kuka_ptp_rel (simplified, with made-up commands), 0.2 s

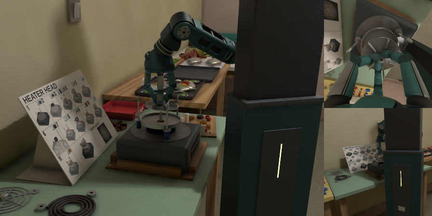R joints -95 -12 130 -28 -88 -139, 107 262 191, 0 0 -100, -66 -75 0, 12, tips 0 -7 151, 16 9 151, -16 9 151. Torso joints 839. Base. Camera -973 553 517, 92 -26 -30, -26 -96 1

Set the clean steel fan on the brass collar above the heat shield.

PTP_REL {A1 0.44, A2 -0.04, A3 -1.63, A4 -0.20, A5 1.34, A6 1.00}
GRIP(0.0)
